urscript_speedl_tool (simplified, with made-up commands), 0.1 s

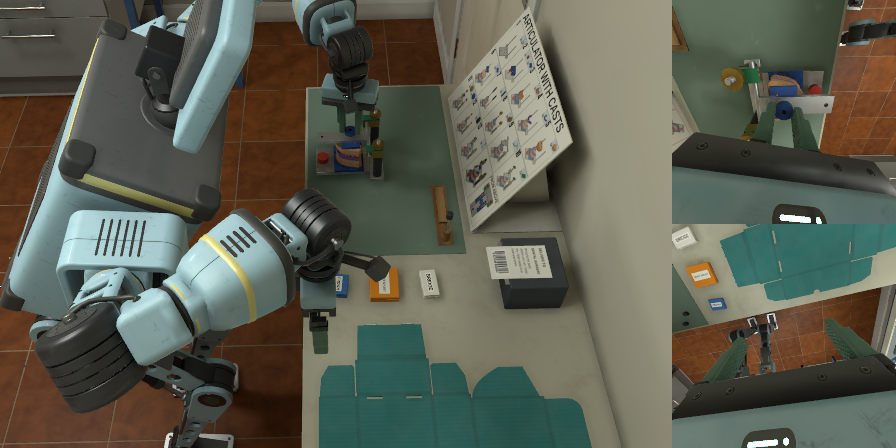R -36 928 583, 0 100 0, 2 0 -100, 110. L 16 1090 1151, 1 100 -1, -97 1 23, 23. Base. Camera 1206, -1 78 63, 100 1 0

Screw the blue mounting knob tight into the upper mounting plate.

right: speedl(in_tool([0.000, 0.000, 0.000, 0.00, 0.00, 0.00]), a=5)
right: rq_move(0)
left: speedl(in_tool([-0.002, 0.003, -0.005, -0.03, -0.01, 0.00]), a=5)
left: rq_move(223)
set_base([0.000, 0.000, 0.00])
